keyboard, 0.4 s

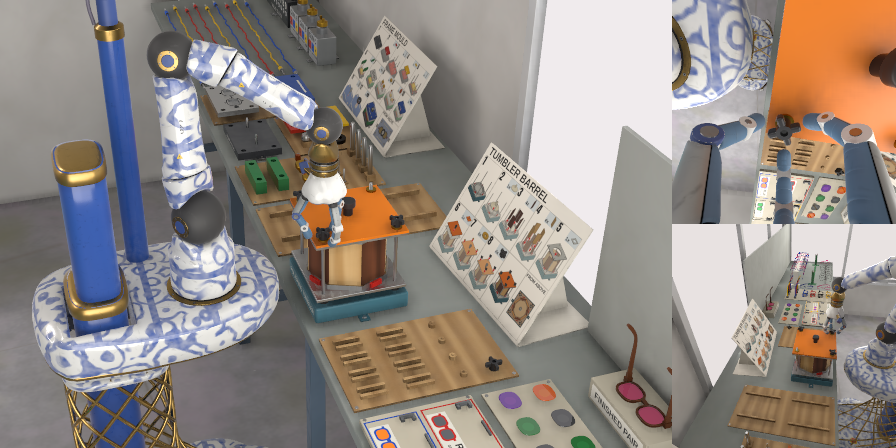R -22 1129 1774, 0 100 0, 100 0 -2, 50, tips 0 -33 147, 29 17 146, -29 17 146. Base. Camera 1349, 0 53 85, 100 0 0

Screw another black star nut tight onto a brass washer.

> d4 w5 q38
